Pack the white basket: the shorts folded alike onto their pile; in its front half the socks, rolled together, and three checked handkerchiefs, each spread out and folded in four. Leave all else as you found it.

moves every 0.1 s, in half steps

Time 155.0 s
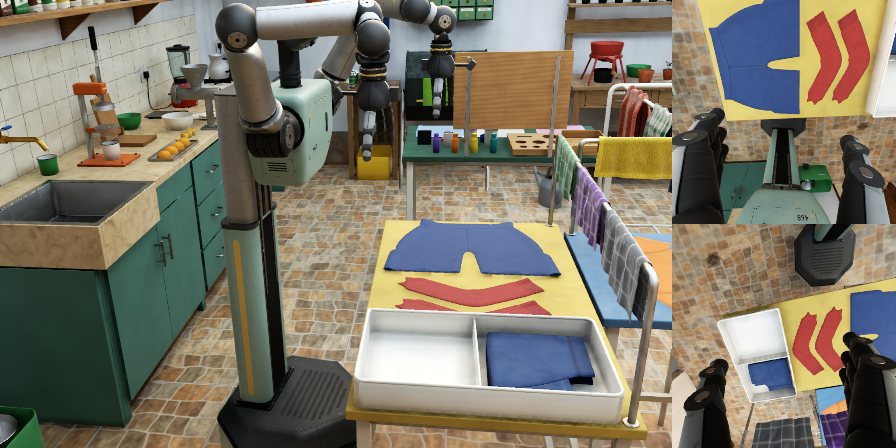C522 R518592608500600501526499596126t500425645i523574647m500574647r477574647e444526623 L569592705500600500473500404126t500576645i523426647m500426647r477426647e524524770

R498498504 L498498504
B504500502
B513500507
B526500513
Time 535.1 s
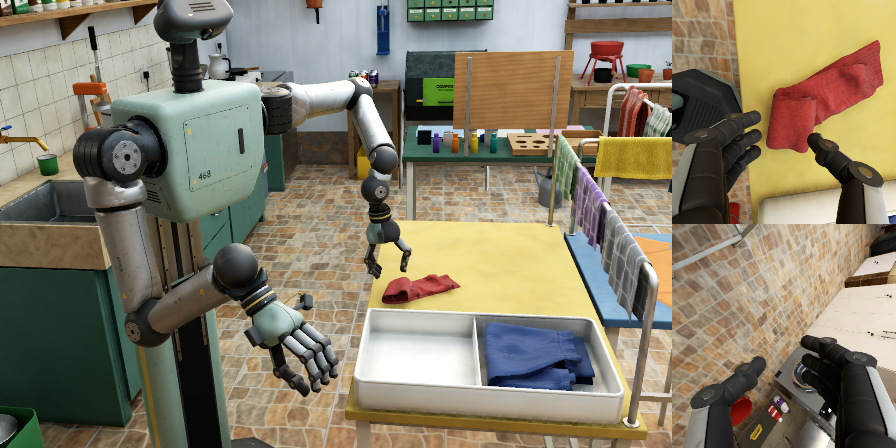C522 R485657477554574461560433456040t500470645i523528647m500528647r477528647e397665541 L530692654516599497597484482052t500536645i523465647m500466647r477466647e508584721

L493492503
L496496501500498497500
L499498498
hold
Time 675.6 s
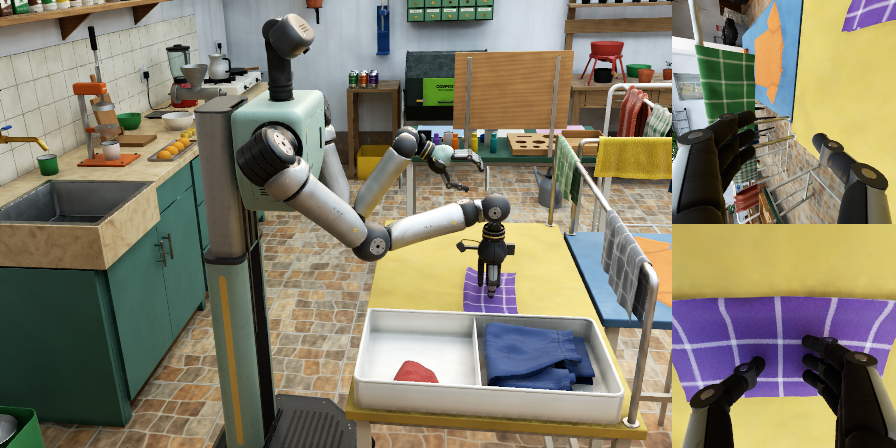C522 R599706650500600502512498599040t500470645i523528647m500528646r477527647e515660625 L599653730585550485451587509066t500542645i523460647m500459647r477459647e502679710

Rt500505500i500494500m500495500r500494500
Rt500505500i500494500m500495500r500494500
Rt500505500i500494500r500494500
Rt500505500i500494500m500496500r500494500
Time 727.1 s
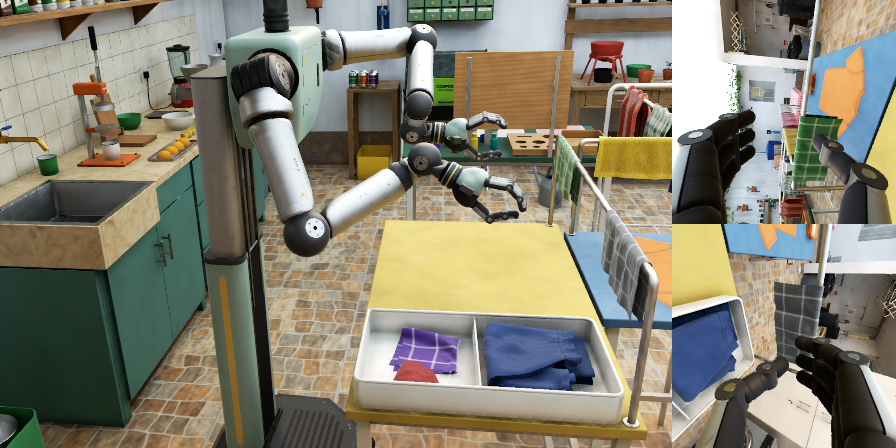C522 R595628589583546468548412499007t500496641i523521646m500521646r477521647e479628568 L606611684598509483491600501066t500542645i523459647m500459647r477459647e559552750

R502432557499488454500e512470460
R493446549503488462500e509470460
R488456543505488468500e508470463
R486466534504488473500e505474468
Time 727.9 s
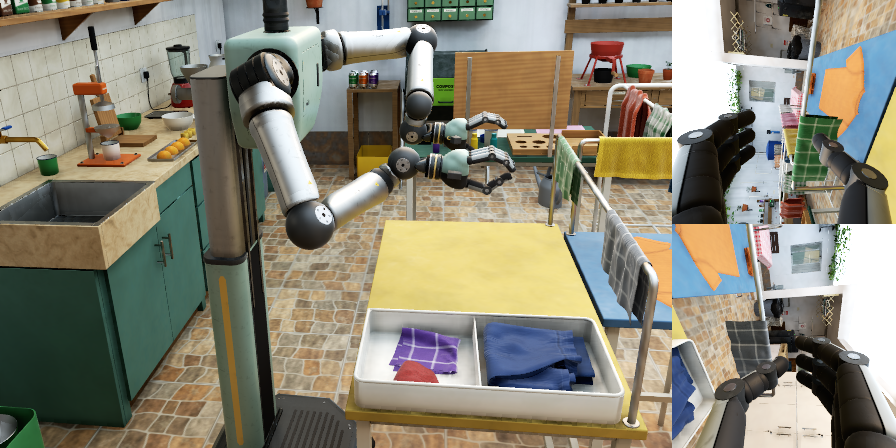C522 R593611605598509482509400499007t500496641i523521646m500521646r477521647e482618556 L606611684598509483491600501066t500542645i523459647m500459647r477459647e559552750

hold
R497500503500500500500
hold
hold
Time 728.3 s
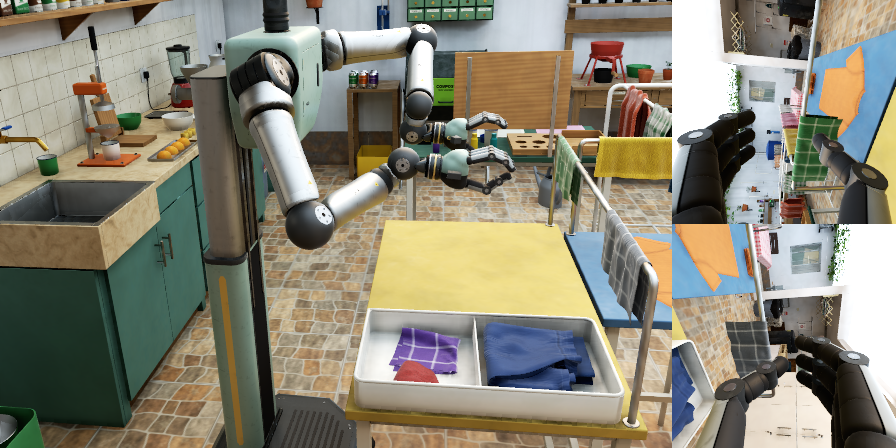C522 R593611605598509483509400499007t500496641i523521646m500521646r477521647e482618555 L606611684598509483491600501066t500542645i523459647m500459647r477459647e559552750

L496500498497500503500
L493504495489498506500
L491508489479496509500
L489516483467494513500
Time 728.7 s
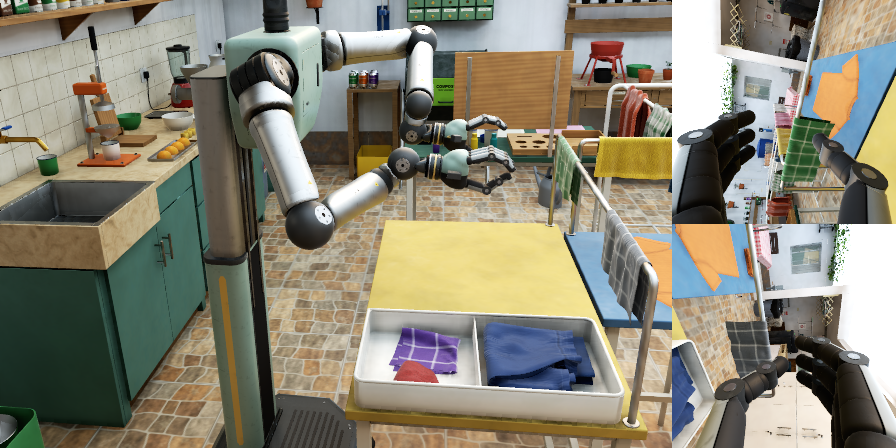C522 R593611605598509483509400499007t500496641i523521646m500521646r477521647e482618555 L606613682598512484486598489066t500542645i523459647m500459647r477459647e559553750

L486522476454492519500
L482524468443490525500
L477526459434486530500
L474526449422484534500
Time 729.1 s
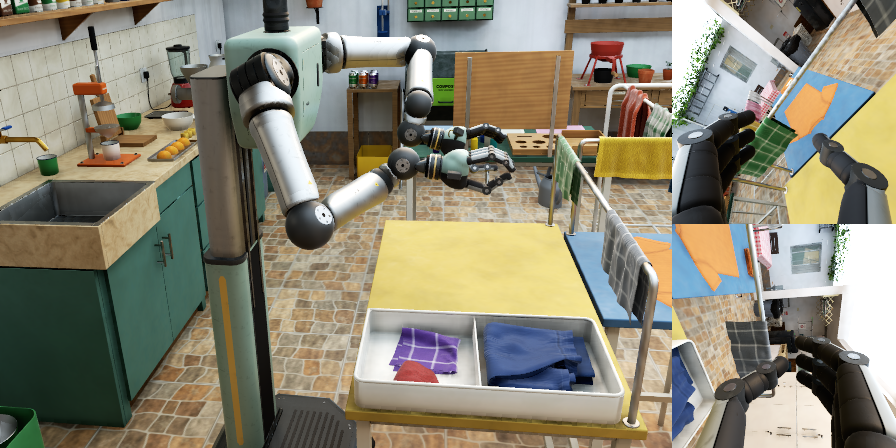C522 R593611605598509483509400499007t500496641i523521646m500521646r477521647e482618555 L602619674596525485471579445066t500542645i523459647m500459647r477459647e559560751

L474522442413482539500
L472514430403480542500
L472506423395476545500
L472494420391474549500
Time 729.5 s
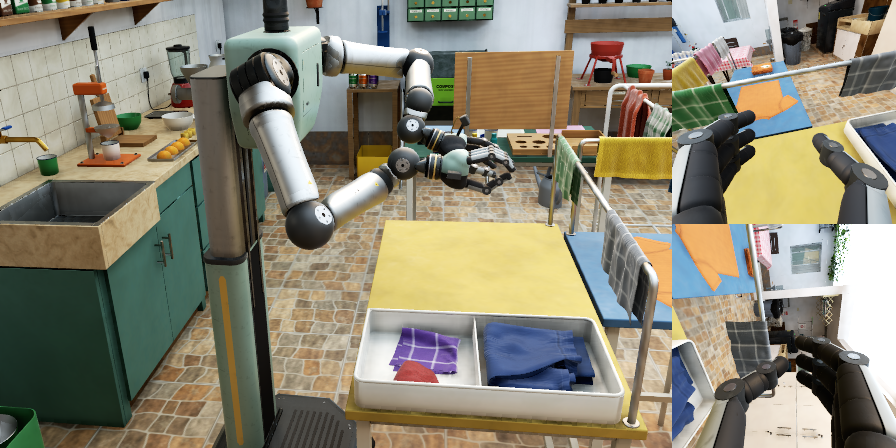C522 R593611605598509483509400499007t500496641i523521646m500521646r477521647e482618555 L597622658588541476470507405066t500542645i523459647m500459647r477459647e557570753

L474492429389470550500
L475496446394466549500e487534513
L476502460398464549500
L478502466399460550500
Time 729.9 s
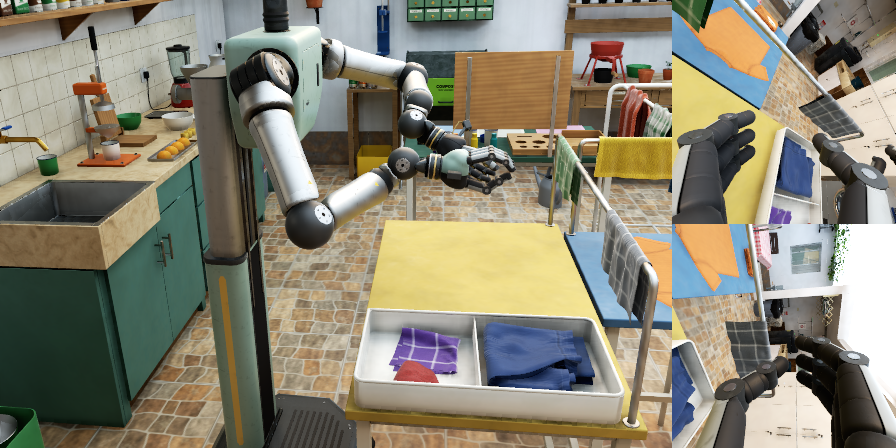C522 R593611605598509483509400499007t500496641i523521646m500521646r477521647e482618555 L592623646579548461508430429066t500542645i523459647m500459647r477459647e553580756

L483500470396456553500e478544518
L491494479397456554500e477536519
L497486487397454554500e473538521
L503482495396452553500e471542521
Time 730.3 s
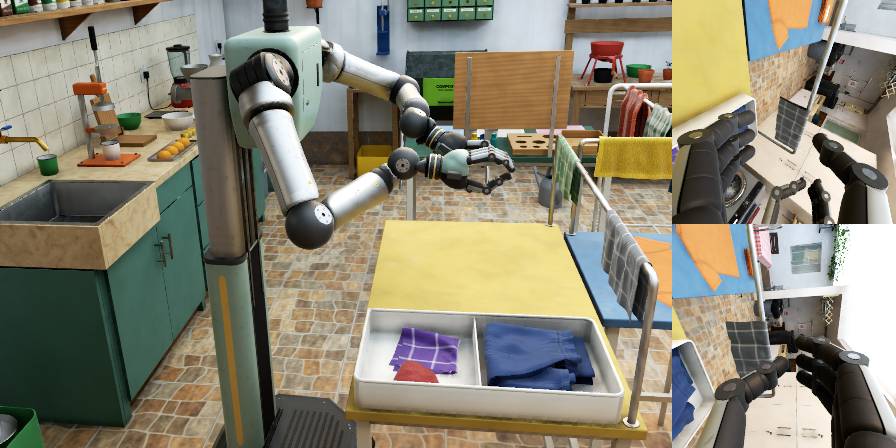C522 R593611605598509483509400499007t500496641i523521646m500521646r477521647e482618555 L591621642575545451555417508066t500542645i523459647m500459647r477459647e548591760

L511480504396450553500e468542521
L517478515399452550500e465540520
L522476524398452549500e465538520
L526478536400452544500e463536522
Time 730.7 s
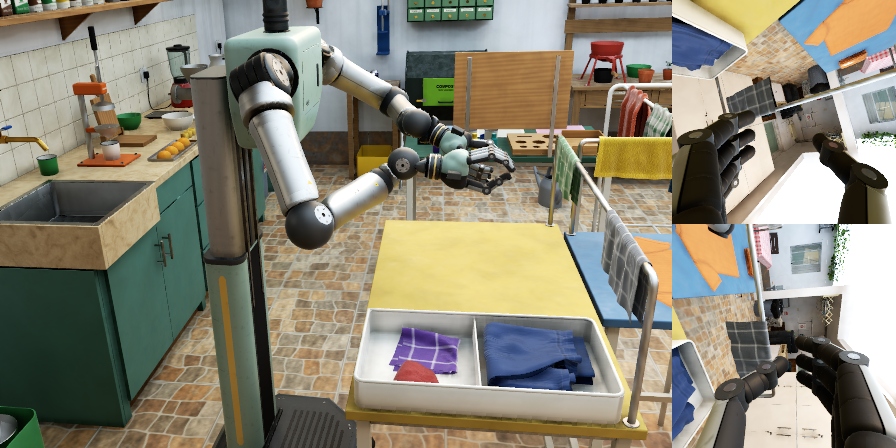C522 R593611605598509483509400499007t500496641i523521646m500521646r477521647e482618555 L596616645578535448561477576066t500542645i523459647m500459647r477459647e540600764

L528478544404454541500e464534519
L530480553406456537500e463532517
L529484562411458533500e463528517
L528486567417460528500e465524518
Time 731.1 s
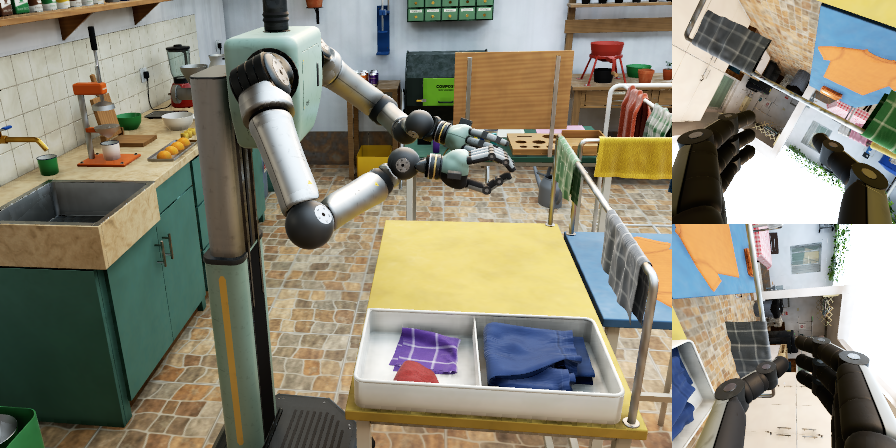C522 R593611605598509483509400499007t500496641i523521646m500521646r477521647e482618555 L603612658586523455529550582066t500542645i523459647m500459647r477459647e532607769

L525488570421462523500e468522515
L521492571425466519500e469520512
L518494570431468517500e469518512
R497498500 L513496567439470513500e473516508
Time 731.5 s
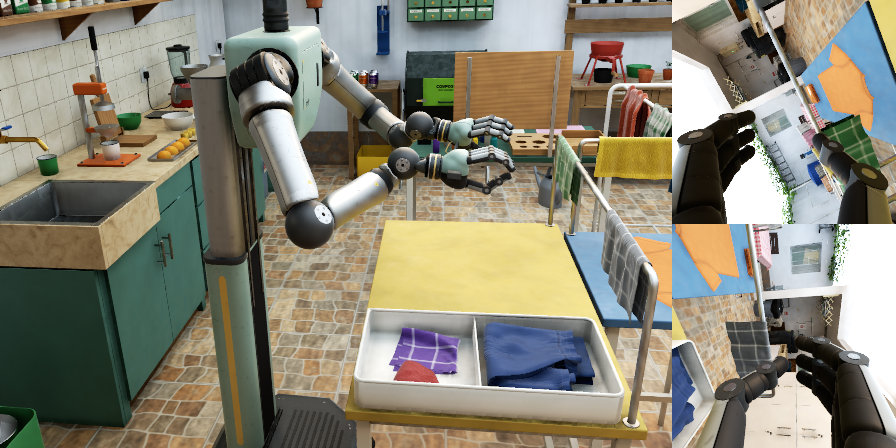C522 R593611605598509483509400499007t500496641i523521646m500521646r477521647e482618555 L608611674593515467502589545066t500542645i523459647m500459647r477459647e524611773

L510498564446474510500e478514508
L507498556454478506500e481512508
L504498550460480504500e483510504
L501500543468484502500e487506503
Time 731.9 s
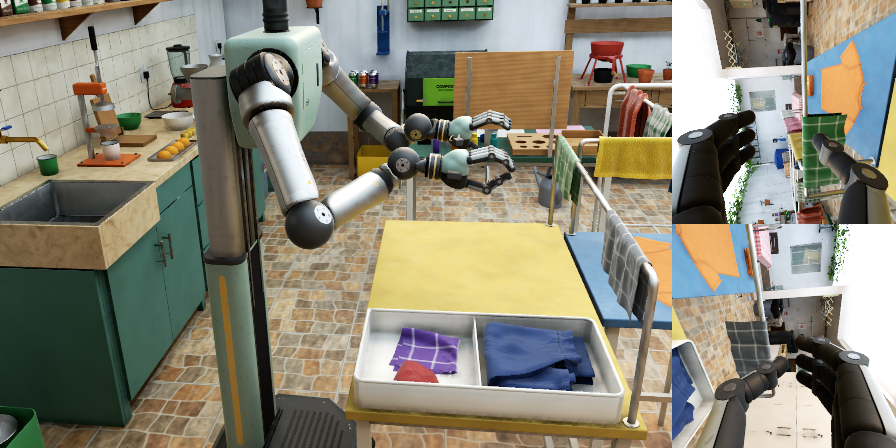C522 R593611605598509483509400499007t500496641i523521646m500521646r477521647e482618555 L610610685597511477493599515066t500542645i523459647m500459647r477459647e519613775

L501500533477488500500
L499498521484492500500
L499498511493494501500
hold
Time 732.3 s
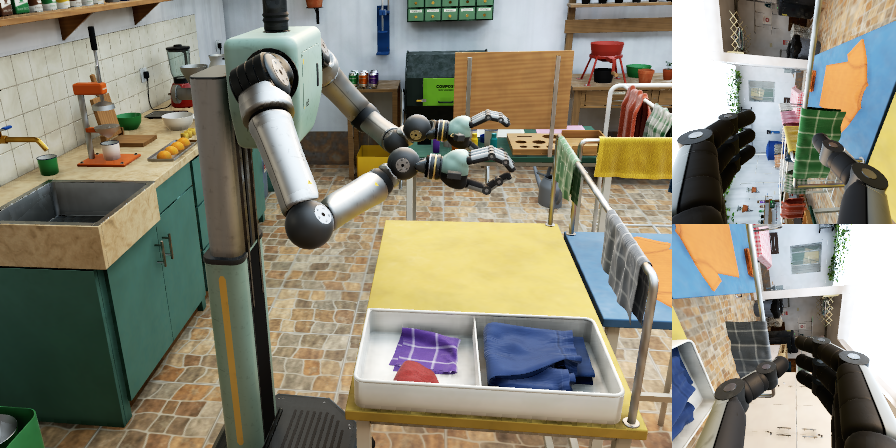C522 R593611605598509483509400499007t500496641i523521646m500521646r477521647e482618555 L610611691598509483491600502066t500542645i523459647m500459647r477459647e518614776

L497498500500500500500
hold
hold
B500501500
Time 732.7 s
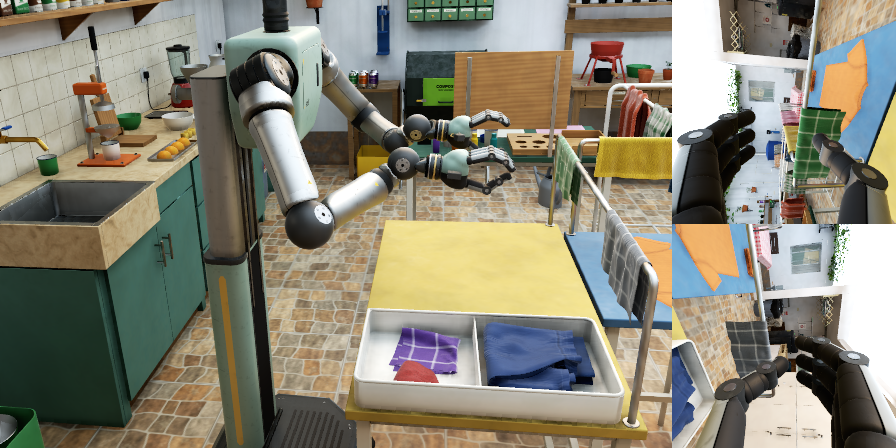C522 R593611605598509483509400499007t500496641i523521646m500521646r477521647e482618555 L610611691598509483491600502066t500542645i523459647m500459647r477459647e518614776

B500506500
B500515500
L498500504 B500526500
B500536499
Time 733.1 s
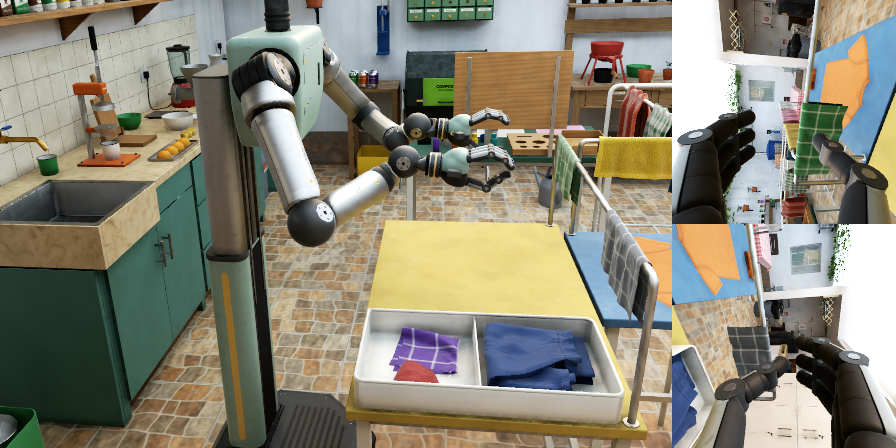C522 R593611609598509483509400498007t500496641i523521646m500521646r477521647e483618561 L611610695598509483491600502066t500542645i523459647m500459647r477459647e519614781

B499546499
B499553500
B500558500
B500561499
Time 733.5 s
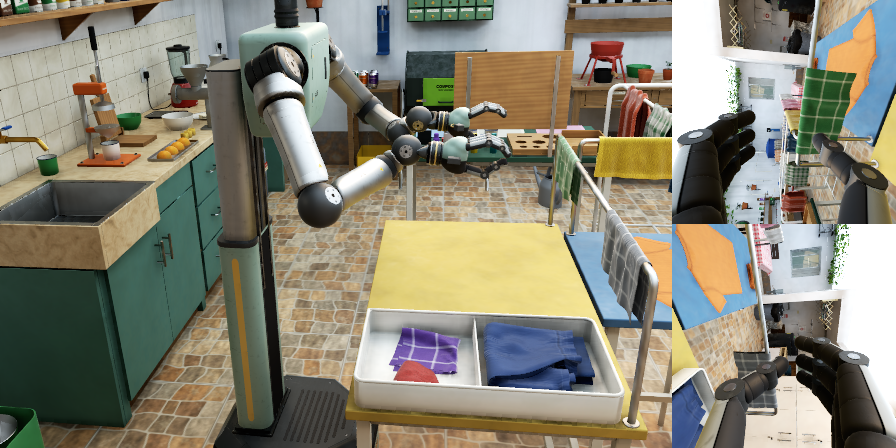C522 R598611636598509483509400499007t500496641i523521646m500521646r477521647e486618583 L615611722598509482491600502066t500542645i523459647m500459647r477459647e522614804

B500565499
B499564499
B499563499
B500560500
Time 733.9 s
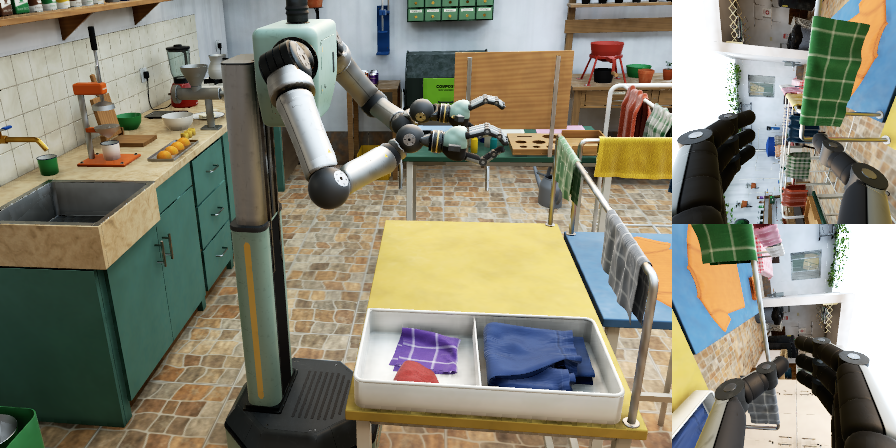C522 R602611664598509482509400499007t500496641i523521646m500521646r477521647e490618612 L620611750598509482491600502066t500542645i523459647m500459647r477459647e528614832

B500556500
B500550500
B500544499
B500535499
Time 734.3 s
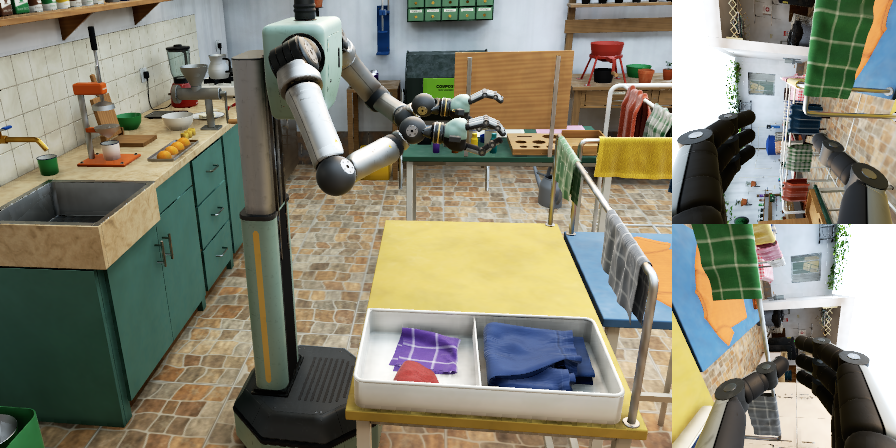C522 R606611685598509482509400499007t500496641i523521646m500521646r477521647e494618634 L624611771598509482491600502066t500542645i523459647m500459647r477459647e532614854

B499525500
B499516500
hold
hold
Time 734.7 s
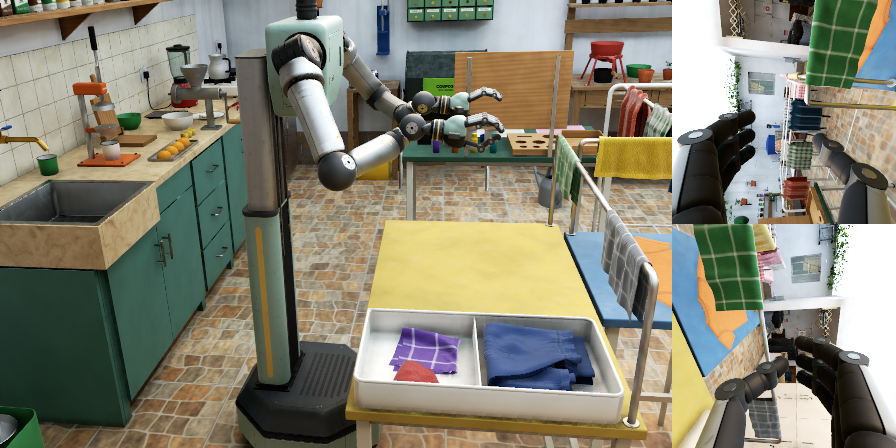C522 R607611691598509482509400499007t500496641i523521646m500521646r477521647e495618641 L625611776598509482491600502066t500542645i523459647m500459647r477459647e533614861

hold
hold
hold
hold
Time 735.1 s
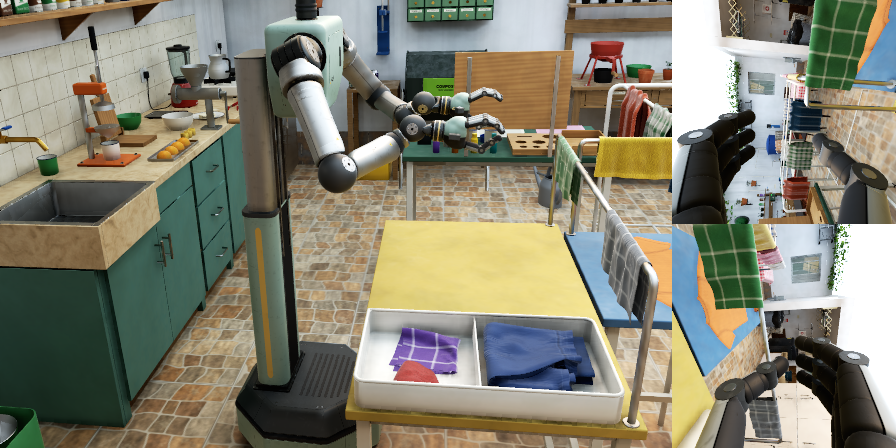C522 R607611689598509482509400498007t500496641i523521646m500521646r477521647e495618641 L625611775598509482491600502066t500542645i523459647m500459647r477459647e533614861

hold
hold
hold
hold
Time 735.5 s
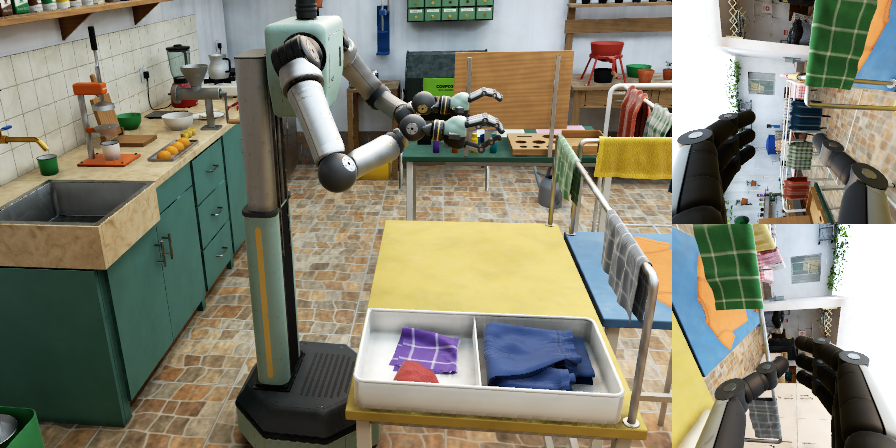C522 R607611690598509482509400499007t500496641i523521646m500521646r477521647e495618641 L625611776598509482491600502066t500542645i523459647m500459647r477459647e533614861

R497506500e502506499 L497506500e502508499
R498518501e502518499 L498518501e502520499
R498530501e503532500 L498530501e502532499
R497538500e500540500 L497538500e502538499
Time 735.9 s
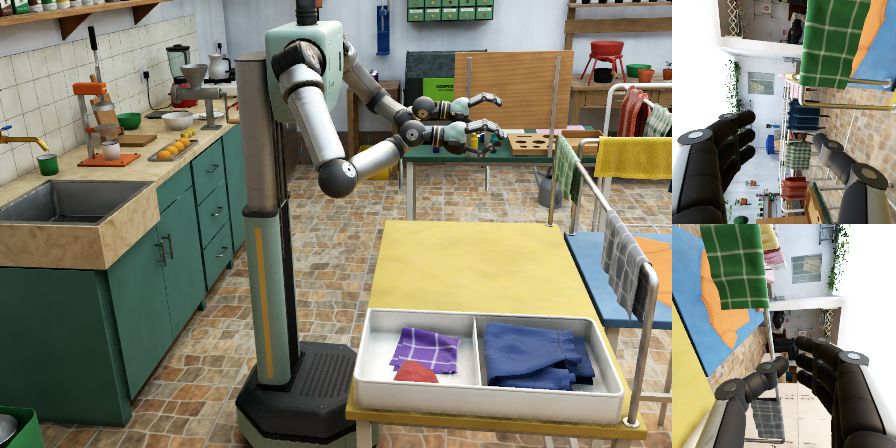C522 R607616690598509482509400499007t500496641i523521646m500521646r477521647e495622641 L625616776598509482491600502066t500542645i523459647m500459647r477459647e533618861

R497548500e498544501 L497550500e499544498
R497548500e498544501 L497548500e499544498
R496544501e500540500 L497542500e500542500
R496540501e500540500 L497540500e502542499
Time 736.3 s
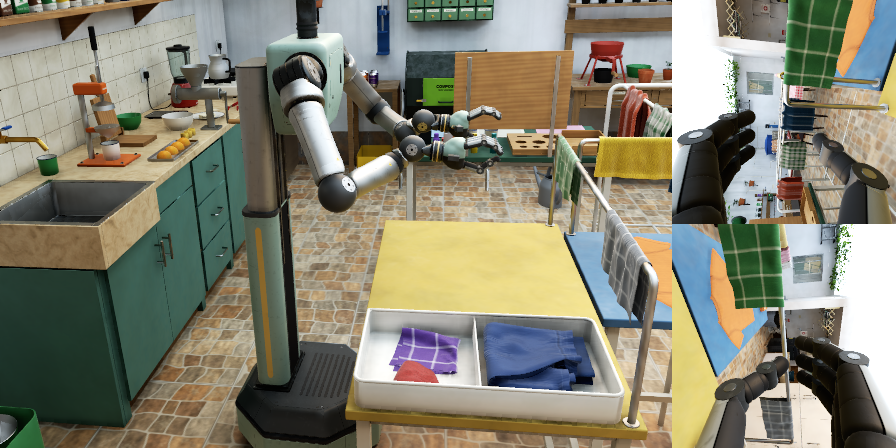C522 R607627690598509482509400499007t500496641i523521646m500521646r477521647e495632641 L625627776598509482491600502066t500542645i523459647m500459647r477459647e532627861

R498534501e503540500 L497536500e502540499
R498536501e503540500 L497536500e502538499
R497536500e502538499 L497536500e502538499
R497538500e502538499 L498538501e502540499
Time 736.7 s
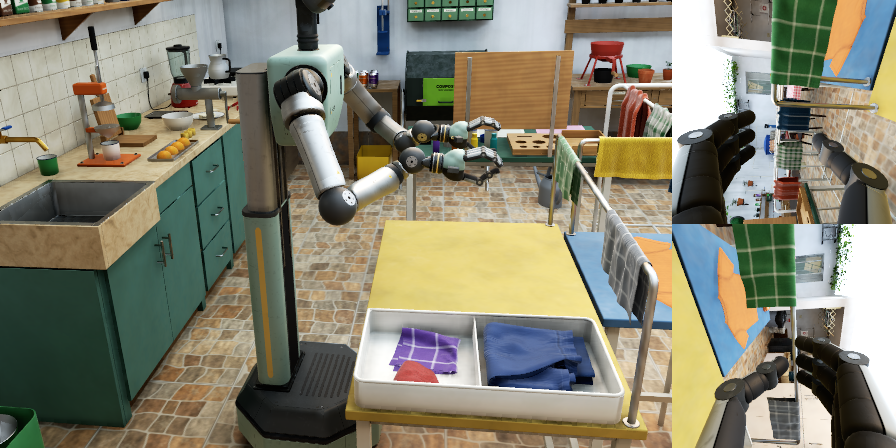C522 R607635690598509482509400499007t500496641i523521646m500521646r477521647e495641641 L625635776598509482491600502066t500542645i523459647m500459647r477459647e532636861

R497536500e503540500 L497536500e502540499
R497538500e501540502 L497538500e502540499
R498538501e501540502 L497538500e502540499
R498538501e503538500 L497538500e502538499
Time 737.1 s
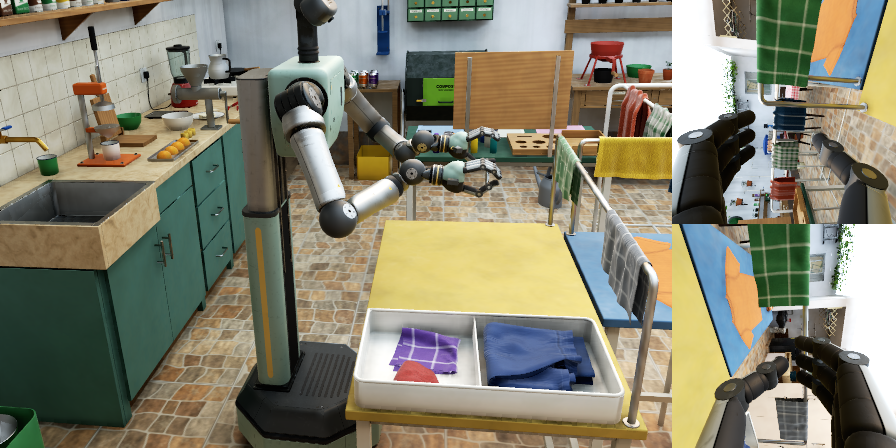C522 R607644690598509482509400499007t500496641i523521646m500521646r477521647e495650642 L625645776598509482491600502066t500542645i523459647m500459647r477459647e532645861

R497536500e502538499 L497536500e503538500
R497530500e504538499 L498528501e503538500
R497520500e504532499 L498518501e504530502
L497506500
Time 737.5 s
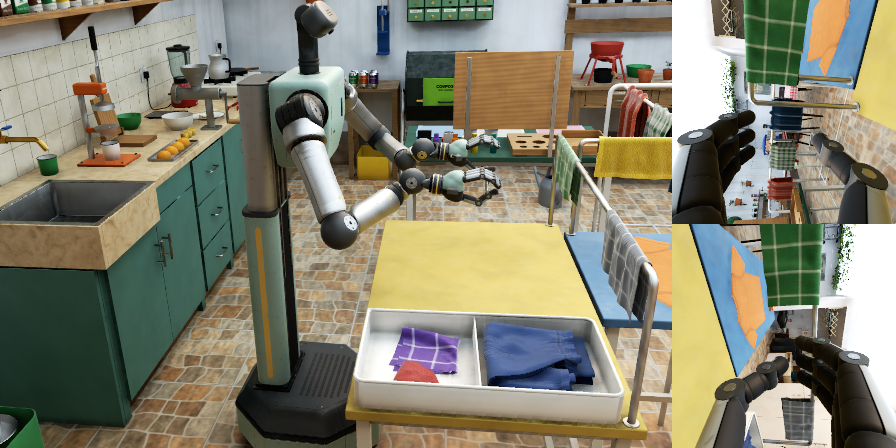C522 R607650690598509482509400499007t500496641i523521646m500521646r477521647e495658641 L625650776598509482491600502066t500542645i523459647m500459647r477459647e533653861

hold
hold
hold
R498500501
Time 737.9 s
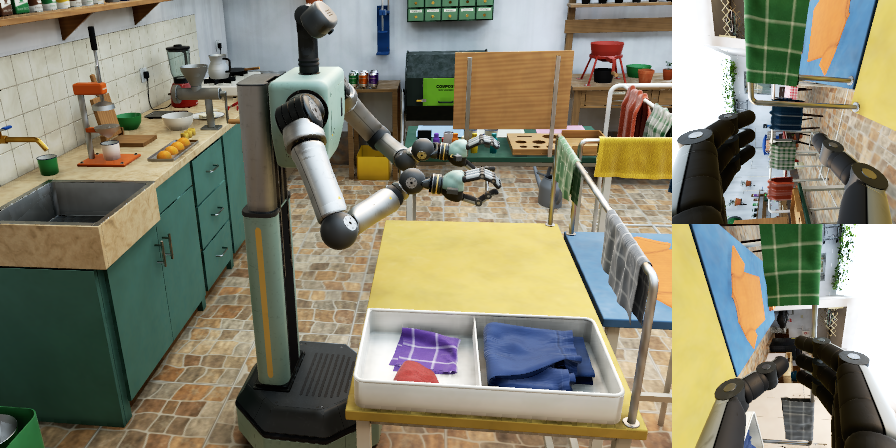C522 R607650690598509482509400499007t500496641i523521646m500521646r477521647e495658641 L625650776598509482491600502066t500542645i523459647m500459647r477459647e533653861

R503502503t500485503i500496500m500496500r500496499 L500500497
R516506507499500493500t500481503i500500501m500500501r500500499 L509504485499500493500
R530510512498500488500t500480503i500504500m500504500r500504500 L517510473498500488500
R536512512497500487500t500483501i500508500m500508500r500509500 L521514468497500487500
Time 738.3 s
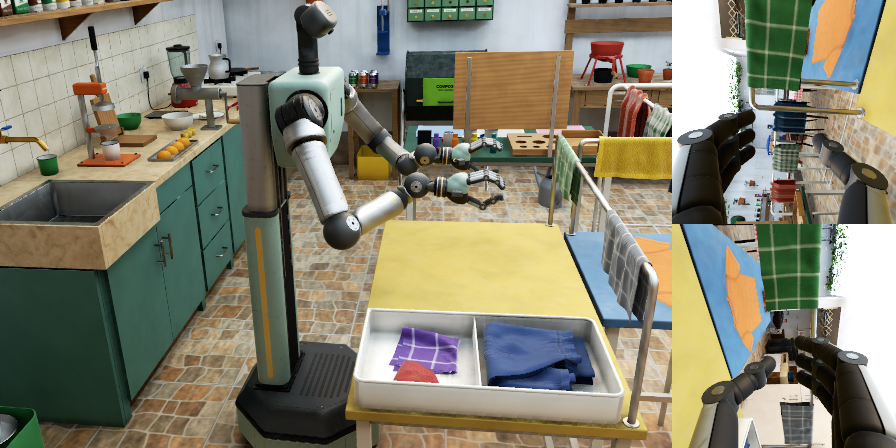C522 R612652692598503482503400499025t500479645i523522647m500522647r477522646e497659644 L628652772598503482497600501066t500542645i523459647m500459647r477459647e534656857

R536512512497498487500t500485501i500511500m500511500r500511501 L522512470497500487500
R536510512497498487500t500486500i500512500m500512500r500512500 L522512472497498487500
R536510512497500487500t500487500i500512500m500512500r500512500 L523510474497498487500
R536512512497500487500t500488500i500511500m500511500r500511500 L523512474497500487500
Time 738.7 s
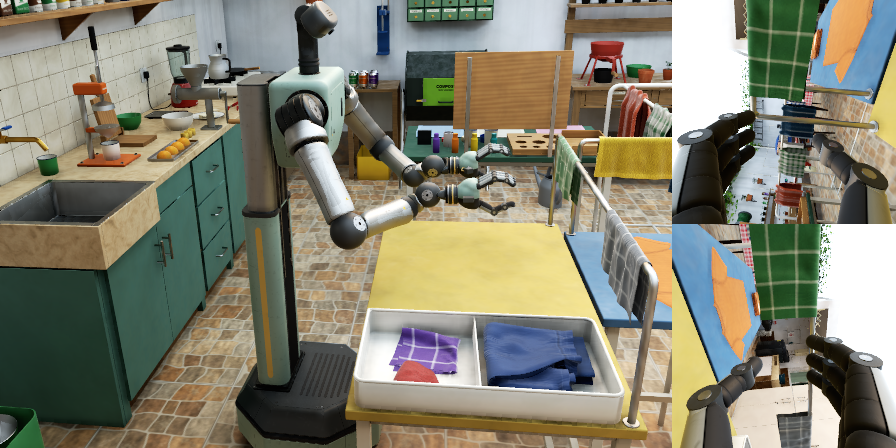C522 R620655695598493482493400502053t500464645i523535647m500535647r477535647e501661649 L633654766598493483507600499066t500542645i523459647m500459647r477459647e536660849

R534514511497500487500e526504523 L524512476497500487500
R535512508498498488500 L527512479498500488500
R536510507499498486500 L528512480497500487500
R536512507499500486500 L529512482499500486500e515502465
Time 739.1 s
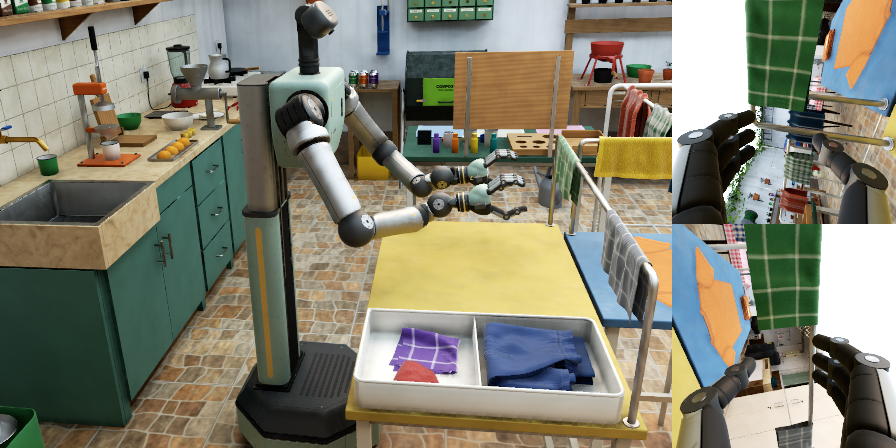C522 R629657696597483483483402503065t500458645i523540647m500540647r477541647e507662654 L640658761597483483517599497066t500542645i523459647m500459647r477459647e538663841

R536512507497500487500 L527512483497500487500
R536512507497500487500 L530512483497500487500
R535514505498500488500 L532514485498500488500
R537512504498500488500 L532512485498500488500
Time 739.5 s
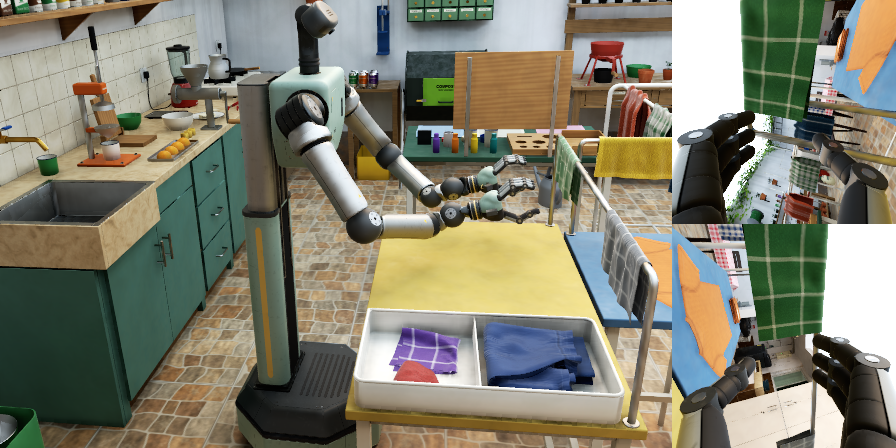C522 R637661698595473483474404504065t500458645i523541647m500541647r477541647e512664663 L647660757595473484526596496066t500542645i523459647m500459647r477459647e540664832

R538512503497500487500 L533512487497500487500
R538512503497500487500 L536512487497500487500
R535512502497500487500 L537512488497500487500
R537512501497500487500 L537512488499500486500
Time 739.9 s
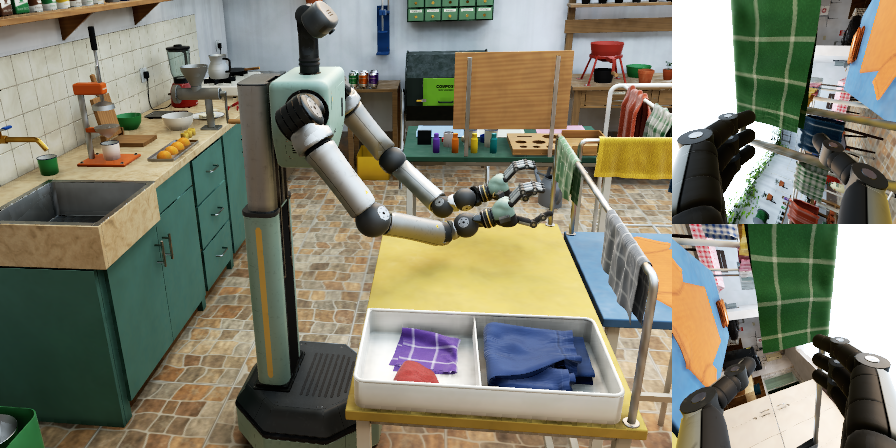C522 R646663699592463484464407506065t500458645i523541647m500541647r477541647e519664674 L656663754592463484536593493066t500542645i523459647m500459647r477459647e543664820

R534512501498500488500 L534512491498500488500
R517506502 L517506496
R501500502
L496496501502500499500
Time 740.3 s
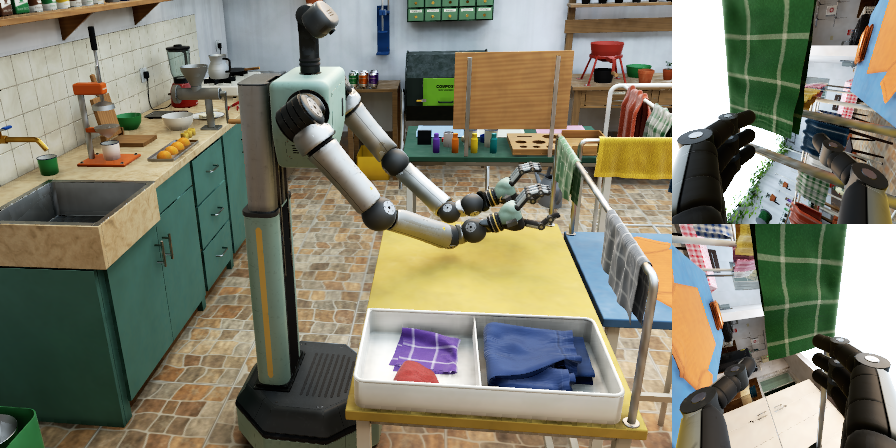C522 R650665699590459484460409507065t500458645i523541647m500541647r477541647e523663683 L659665753590460485540591493066t500542645i523459647m500459647r477459647e545663811

hold
L497498500500500500500
R502498499 L500498500
R510494497 L509494498
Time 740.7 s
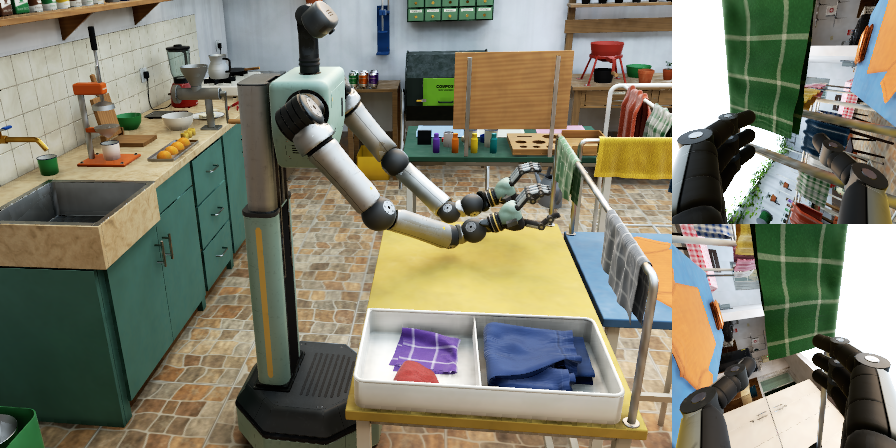C522 R650665698590460484460408507065t500458645i523541647m500541647r477541647e523663683 L660665753590460484540591493066t500542645i523459647m500459647r477459647e545663811

R517492496 L516488495
R522492495 L519488495
R520492497 L519488495
R519488498499500498500 L516486497
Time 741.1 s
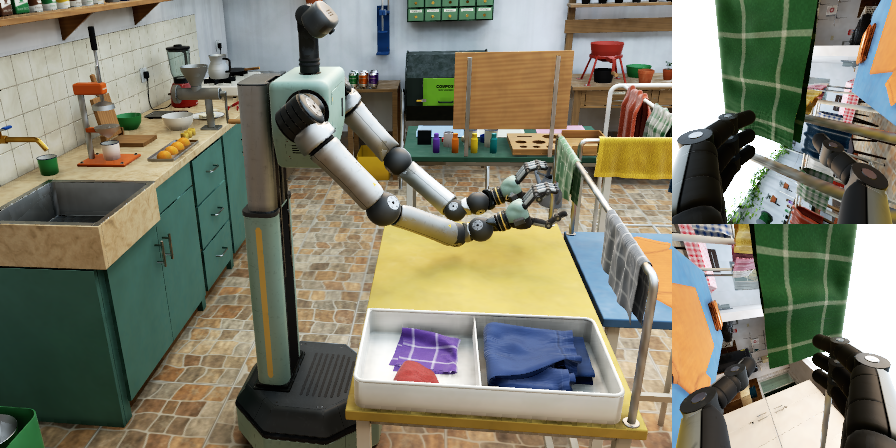C522 R655664698590460484460409507065t500458645i523541647m500541647r477541647e526660686 L664663752590459484540591493066t500542645i523459647m500459647r477459647e547662808

R515488496 L513486497
R510488497 L512488498
R509488498 L509486498
R509488498 L506486498
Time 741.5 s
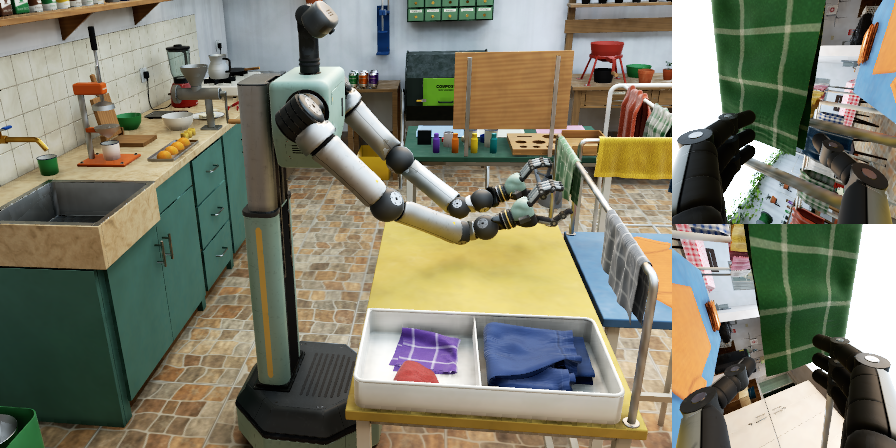C522 R659661697590459484459409507065t500458645i523541647m500541647r477541647e529658689 L667660751590459484540591493066t500542645i523459647m500459647r477459647e548660806

R507488497 L507486499
R504488499 L504488499
R502486499 L502486499
R499486498 L500486500
